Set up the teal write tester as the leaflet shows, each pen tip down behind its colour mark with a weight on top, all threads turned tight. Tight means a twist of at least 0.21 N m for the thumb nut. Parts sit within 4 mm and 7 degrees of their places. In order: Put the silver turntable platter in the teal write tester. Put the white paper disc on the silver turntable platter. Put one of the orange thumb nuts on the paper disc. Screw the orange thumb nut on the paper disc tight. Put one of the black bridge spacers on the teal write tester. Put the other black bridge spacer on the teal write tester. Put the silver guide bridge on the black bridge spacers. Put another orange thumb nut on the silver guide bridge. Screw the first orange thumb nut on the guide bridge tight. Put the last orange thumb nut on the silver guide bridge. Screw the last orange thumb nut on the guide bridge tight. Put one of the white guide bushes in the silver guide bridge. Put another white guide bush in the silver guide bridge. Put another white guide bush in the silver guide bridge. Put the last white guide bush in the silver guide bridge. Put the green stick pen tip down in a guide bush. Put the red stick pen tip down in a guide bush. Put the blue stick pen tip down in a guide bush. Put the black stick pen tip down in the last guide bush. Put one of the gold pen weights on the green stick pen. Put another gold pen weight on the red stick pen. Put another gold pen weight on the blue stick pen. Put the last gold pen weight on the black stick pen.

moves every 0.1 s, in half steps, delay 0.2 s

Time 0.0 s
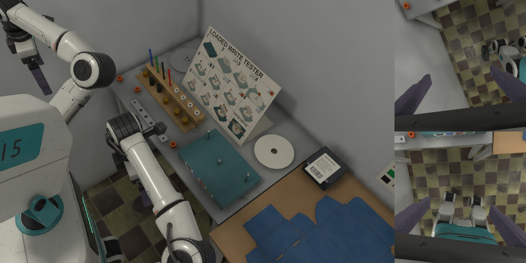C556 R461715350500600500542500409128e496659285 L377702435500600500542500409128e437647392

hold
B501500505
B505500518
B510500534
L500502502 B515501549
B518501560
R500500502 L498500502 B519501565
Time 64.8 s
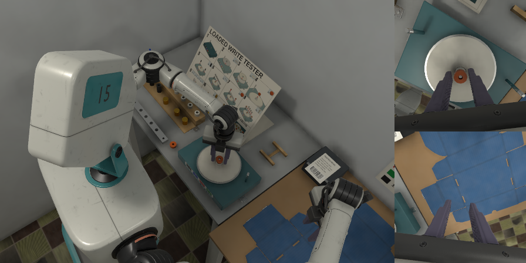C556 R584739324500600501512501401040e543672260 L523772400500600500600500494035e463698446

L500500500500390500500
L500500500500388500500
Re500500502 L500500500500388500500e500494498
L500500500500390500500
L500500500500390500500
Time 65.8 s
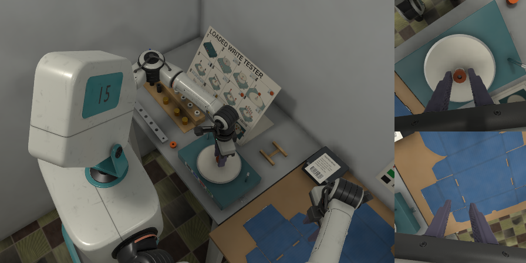C556 R584739324500600501512501401040e543672260 L523772400500600500456500590035e464697446

L500500500502390500500
L500500500500390500500e498492502
L500500500500390500500
L500500500500390500500
L498500500500396500500
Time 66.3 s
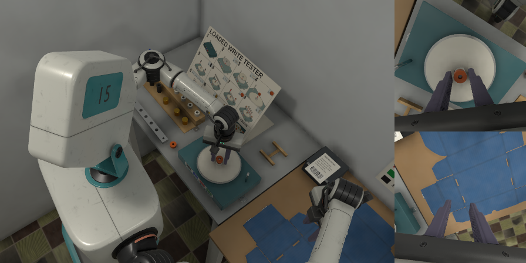C556 R584739324500600501512501401040e543672260 L523772400500600500400500507035e464696445

L498500500500434500500
L500500500
hold
L500500500500500500465
hold
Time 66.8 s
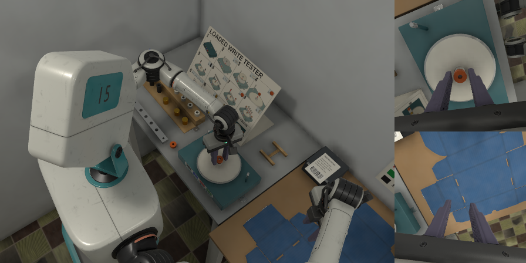C556 R584739324500600501512501401040e543672260 L523772400500600500409500458035e464696446

hold
hold
hold
hold
L500500500500508500500
L500500500500548500500
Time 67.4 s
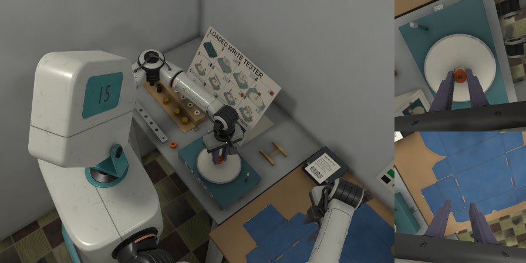C556 R584739324500600501512501401040e543672260 L523772400500600500409500458026e464696446

L500500500500588500500
L500500500500606500500
L500500500500610500500
L500500500500610500500
L500500500500610500500
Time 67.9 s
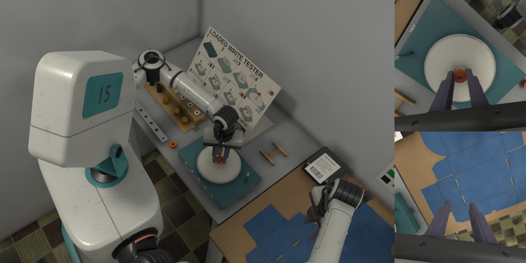C556 R584739324500600501512501401040e543672260 L523772400500600500405500532026e464697446

L500500500500612500500
L500500500500612500500
L500500502500610500500
L500500502500610500500e498494502
L500500502500610500500
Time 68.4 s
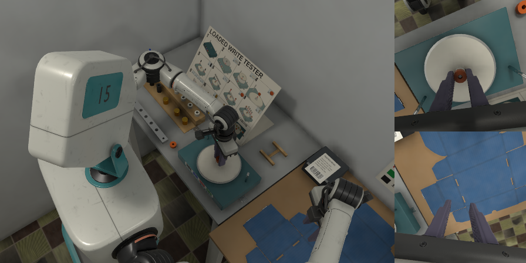C556 R584739324500600501512501401040e543672260 L523772400500600500480500598026e464697446

L500500502500610500500
L500500502500612500500
L500500502500612500500
L500500502500610500500
L500500502500610500500
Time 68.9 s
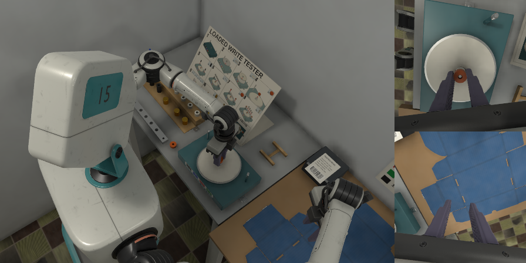C556 R584739324500600501512501401040e543672260 L523772400500600500575500566026e464697446

L500500502500610500500
L500500502500610500500
L500500502500610500500
L500500502500612500500
L500500502500612500500e500496502
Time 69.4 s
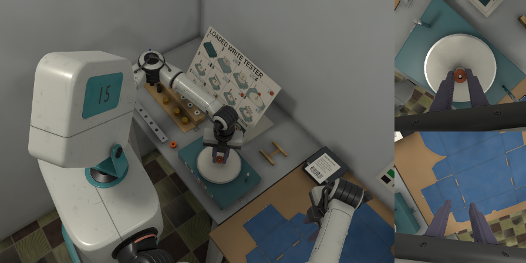C556 R584739324500600501512501401040e543672260 L523772400500600500595500469026e464698446

Re502504500 L500500502500610500500
L500500502500610500500
L500500502500610500500
L500500502500610500500
L500500502500604500500
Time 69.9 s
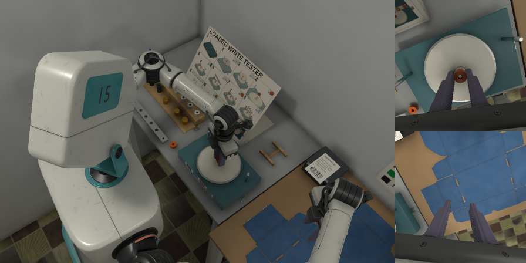C556 R584739324500600501512501401040e543673260 L523772400500600500521500402026e464698446

L500500502500564500500
L500500500500522500500
L500500500500504500500
hold
L500500500500500500510
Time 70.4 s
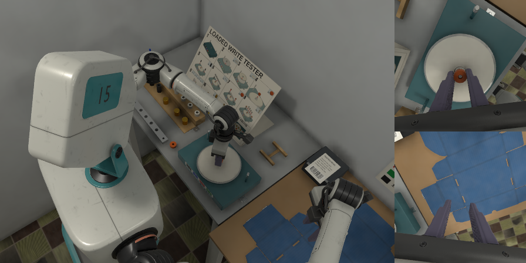C556 R584739324500600501512501401040e543673260 L523773400500600500472500404026e464698446

L500500500500500500509
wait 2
L500500500500492500500
L500500500500456500500
L500500500500418500500e500496502
L500500500500400500500
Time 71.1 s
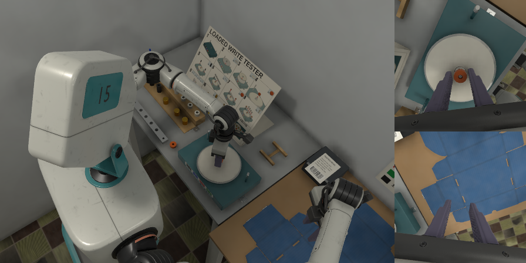C556 R584739324500600501512501401040e543673260 L523773400500600500478500402035e464698446

L500500500500396500500
L500502500500396500500
L500500500500396500500
L500500500500396500500
L500500500500396500500e500496502
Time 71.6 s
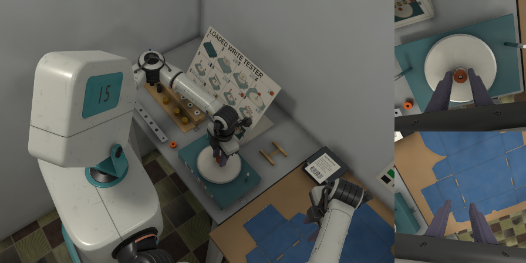C556 R584739324500600501512501401040e543673260 L523773400500600500566500425035e464698446

L500500500500396500500
L500500500500396500500
L500500500500396500500
L500500500500396500500
L500500500500396500500
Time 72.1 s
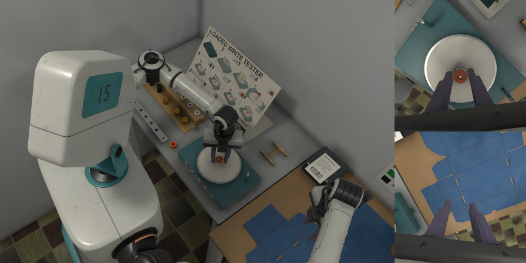C556 R584739324500600501512501401040e543673260 L523773400500600500599500514035e464698446

L500500500500396500500e500494502
L500500500500396500500
L500500500500404498500
L500500500500440498500
L500500500500478500500
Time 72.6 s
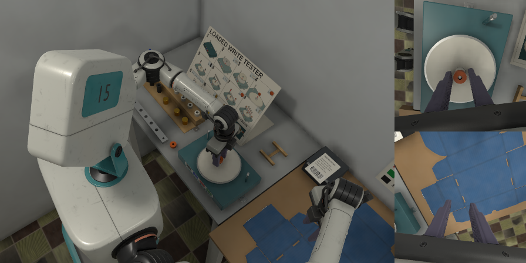C556 R584739324500600501512501401040e543672260 L523773400500600500544500590035e464697446

hold
L500500498500502500465
hold
hold
hold
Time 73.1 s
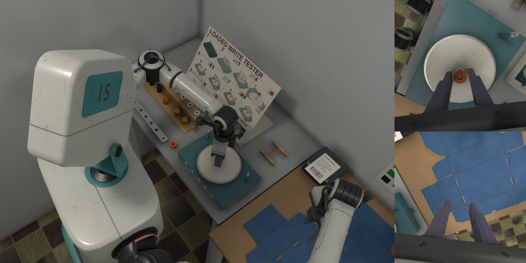C556 R584739324500600501512501401040e543672260 L523773400500600500528500596035e464697446

hold
hold
L500500500500506500500
L500500500500544500500
L500500500500586500500
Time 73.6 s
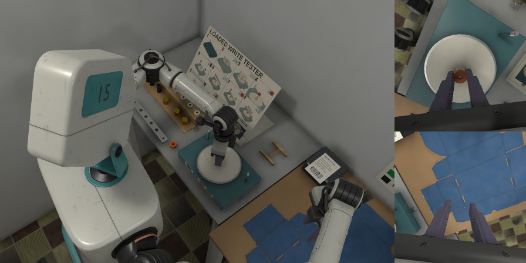C556 R584739324500600501512501401040e543672260 L523773400500600500530500595026e464697446

L500500500500606500500
L500500500500608500500
L500500500500608500500
L500500500500608500500
L500500500500608500500
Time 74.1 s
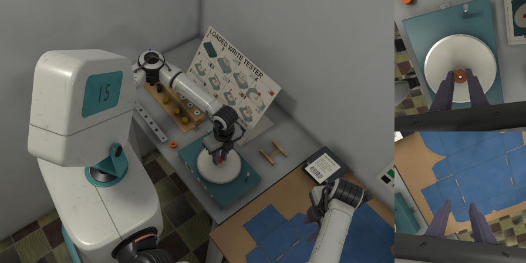C556 R584739324500600501512501401040e543672260 L523773400500600500594500534026e464698446

L500500500500608500500
L500500500500610500500
L500500500500610500500
L500500500500608500500
L500500500500608500500
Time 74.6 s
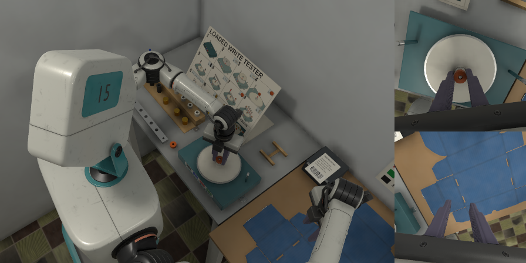C556 R584739324500600501512501401040e543672260 L523773400500600500578500437026e464698446

L500500500500608500500
L500500500500600500500
L500500502500564500500
L500500502500524500500
hold
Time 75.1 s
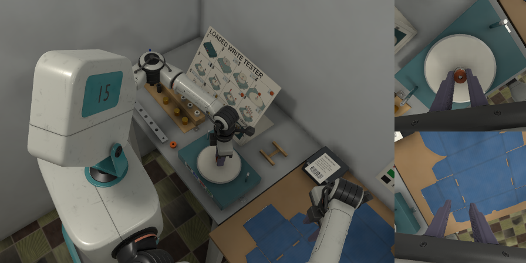C556 R584739324500600501512501401040e543672260 L523773400500600500502500400025e464698446

hold
L498500502500534500500
L498500502500562500500
L500500502500548500500
hold
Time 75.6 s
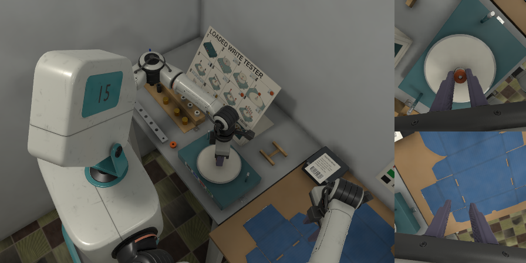C556 R584739324500600501512501401040e543672260 L523773400500600500479500402025e464699446

L500500502500508500500
hold
hold
L500500502500504500517
hold
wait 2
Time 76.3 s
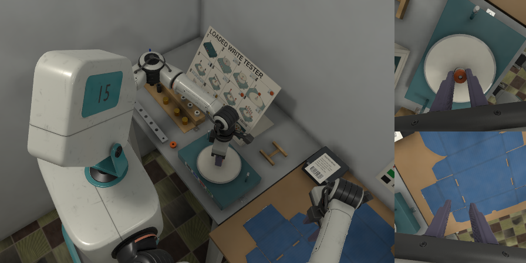C556 R584739324500600501512501401040e543672260 L523773400500600499472499404025e464699446

hold
hold
hold
hold
L500490500
Re498500500 L498476500e498480502
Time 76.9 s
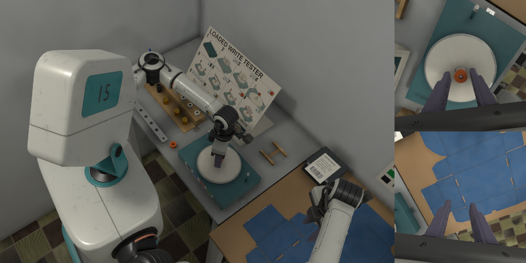C556 R584739324500600501512501401040e543672260 L523773401500600500471499404042e464699446

L486458507500496500500
L469448518500490500500
L445450535500482500500
L427462549500474500500
L424474565500470502500
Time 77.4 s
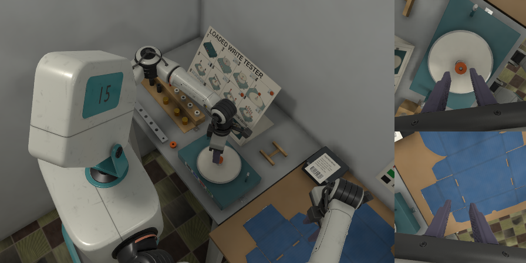C556 R584739324500600501512501401040e543672260 L519763403500600500476500403042e457692451

L429480576500468502500
L438490584500468502500
L443496589500470502497
L447500590502472502500e412500527
L449500591502472502500e420500519
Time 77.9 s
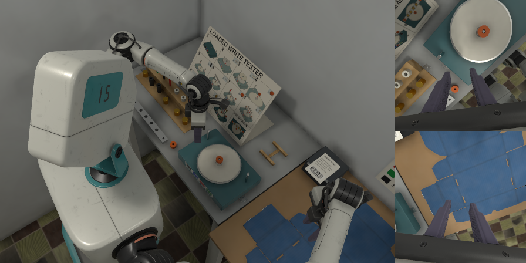C556 R584739324500600501512501401040e543672260 L500757423501600499504499400042e433691463

L450500593500470502500e419504514
L450500593500470500500e422506509
L450504593502470500500e427504504
L450506593502472500500
L452510592500472500500
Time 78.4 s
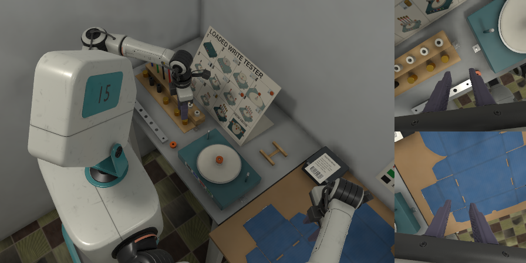C556 R583739324500600501512501401040e543672260 L485757448500600499532499405039e410692467

L452518592500470502500
L452526592502470502500
L453532590502470500497
L455536588502470500500
L456538586502472500500
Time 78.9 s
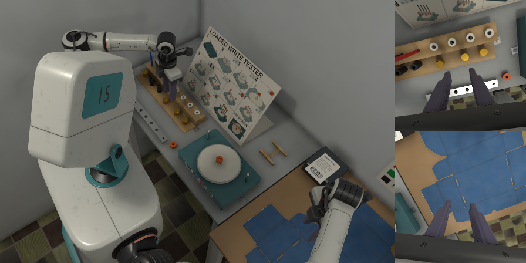C556 R584739324500600501512501401040e543673260 L472762473500600499557499418039e396696466

L459536583502472500500
L462532577502474500500
L473524557502482500500
L481514537502488500500
L492506517
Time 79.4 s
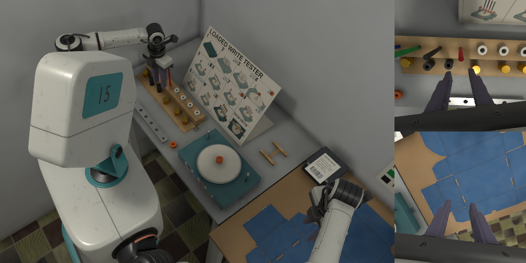C556 R584739324500600501512501401040e543673260 L461772496500600499576500435036e393698465

hold
L500500500
hold
hold
L500506498
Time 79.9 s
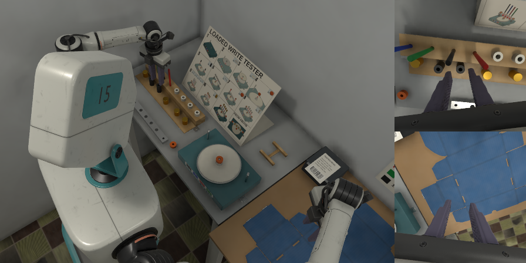C556 R584739324500600501512501401040e543673260 L459773499500600500578500438036e393698465

L500516498
L500528498e502498502
L500538498500500498500
L500538498
L498534500
L500522500
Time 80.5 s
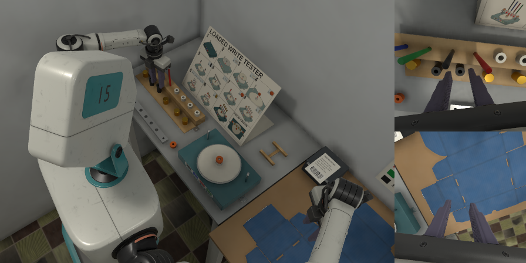C556 R584739324500600501512501401040e543672260 L459780498500600500578500438036e393699465

L502514500
hold
L500502500
L500500500500500500464
hold
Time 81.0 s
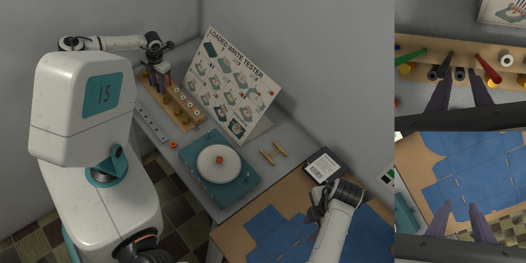C556 R584739324500600501512501401040e543672260 L459784498500600500578500438036e394700465

hold
hold
hold
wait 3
L500490500500500500505
L501476496
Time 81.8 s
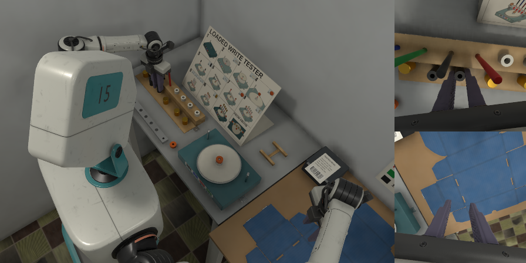C556 R584739324500600501512501401040e543672260 L459784498500600500578500438020e394700465

L505462477500496500500
L513454452500492500500
L521454427500488500500
L529460410498484502500
L538468406498484502500
